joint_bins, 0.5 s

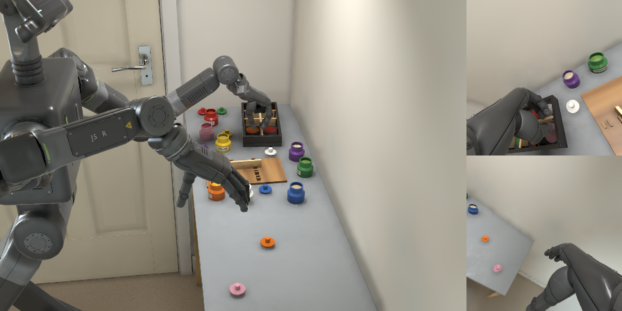R joints 3 119 14 124 99 -59 44, 383 -327 339, 0 0 -100, 100 0 0, 96, tips 15 -12 123, 21 106 124, 4 106 125, -13 107 122, -28 104 102. L joints 33 26 5 86 18 -85 5, 557 417 82, -1 0 -100, -97 -23 1, 13, tips 15 -33 125, 24 -61 125, 6 -61 125, -10 -40 66, -22 -39 60. Torso joints 345. Base. Camera 360 -1267 1030, 6 84 -53, 100 -7 -1

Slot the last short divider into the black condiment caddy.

128 128 128 128 128 128 128 255 128 128 128 128 128 128 128 128 128 128 128 128 128 128 128 124 136 127 130 179 130 69 33 128 128 128 128 128 128 128 128 128 128 128 128 128 128 128 128 128 128 128
